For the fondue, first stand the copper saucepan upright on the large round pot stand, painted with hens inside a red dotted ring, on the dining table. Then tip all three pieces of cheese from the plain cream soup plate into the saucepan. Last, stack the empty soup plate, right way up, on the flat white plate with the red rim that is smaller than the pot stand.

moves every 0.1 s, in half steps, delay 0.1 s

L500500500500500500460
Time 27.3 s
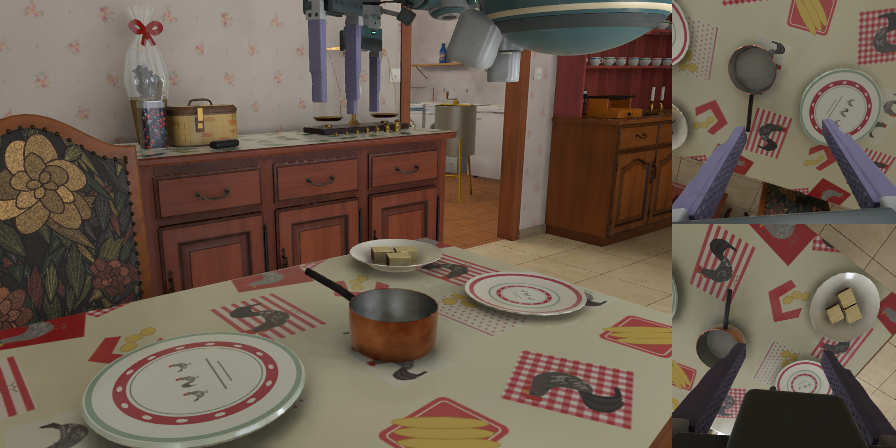C515 R513515513500600500550500587080e557461546 L500507441500600500450500413080e516456388

R503496506 L506504506500500500460
R507488513496500501500 L513510515499502499460
R515472528487500502500 L525526535497506497500
R525456543477502503500 L535544559494508494460
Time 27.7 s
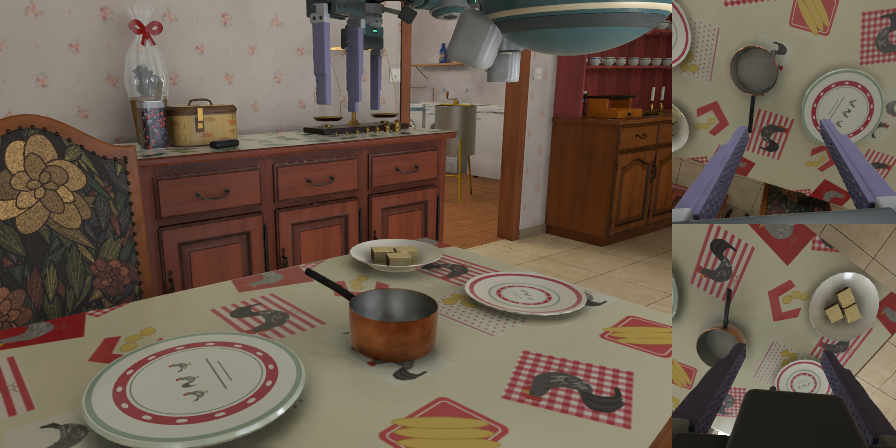C515 R514514514499600498550502587080e558461547 L502508443500600499449500414071e516456389

R534440560470502505500 L544562575494510492465
R541430570465502505500 L547576581494510492500
R541428570465500505500 L552584572496510493500
R538434564466500504500 L559588565496510493500
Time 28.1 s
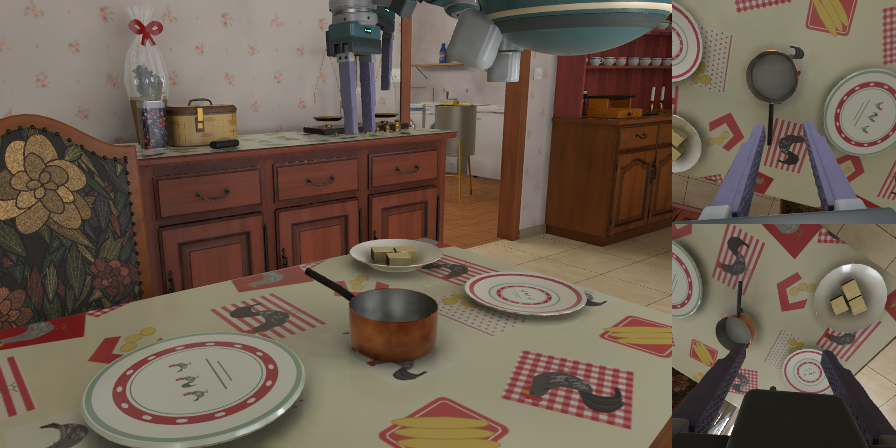C515 R520502526496597478550521584080e569459560 L510521457505600495444498417035e507462402

R529448550475500503500 L568590551496510493500
R521464536484502502500 L571592538497512492500
R512480520492500500500 L575592520496512490500
L575588508496512490500e512550539
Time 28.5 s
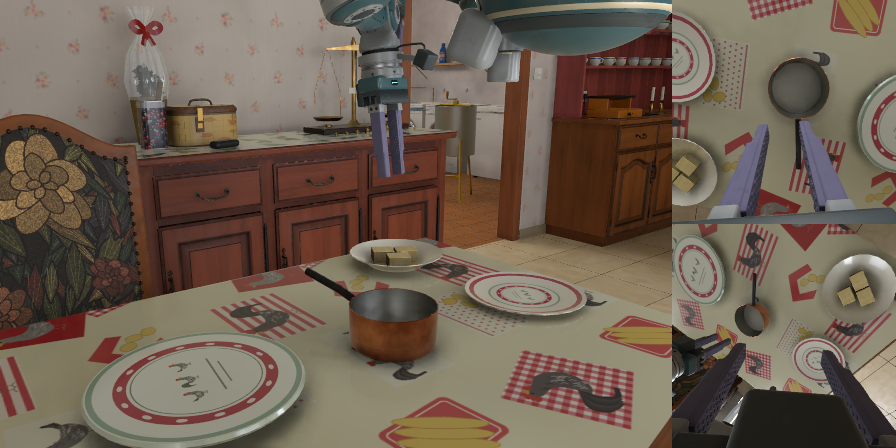C515 R526492535494593463550535579080e579458568 L523539466510599491438499422032e504473417

L558570500496510493500
L532546498497508494500
L514524497
hold
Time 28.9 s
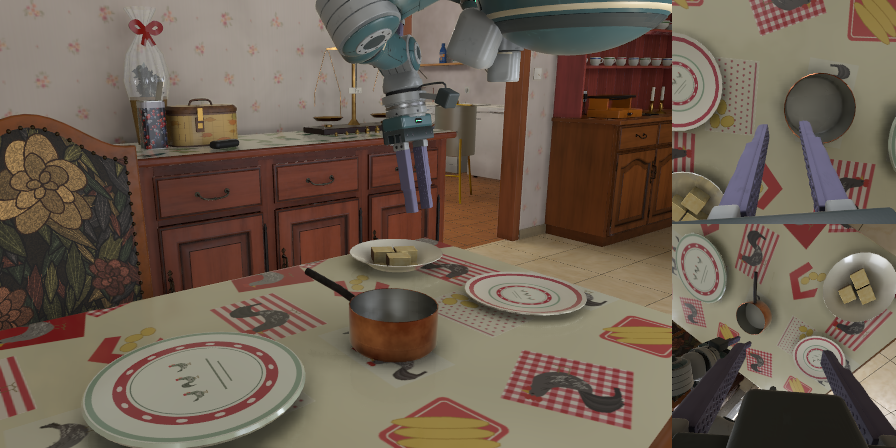C515 R526492536494592462550536579080e580458568 L533552467514598487433500426032e506481423

hold
hold
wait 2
R500506500 L500504500
R500518500e501518501 L500516500e500516500
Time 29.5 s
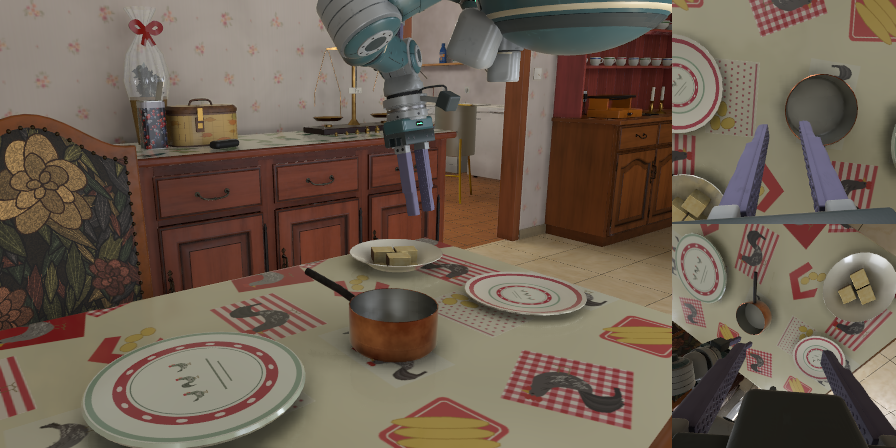C515 R526492536494592462550536579080e580458568 L533552467514598487433500426032e506482423

R500534500e501534501 L500534500e500534500
R500548500e501548501 L500550500e500548500
R500558500e503554500 L500558500e503552500
R500552500e501548501 L500550500e501548501
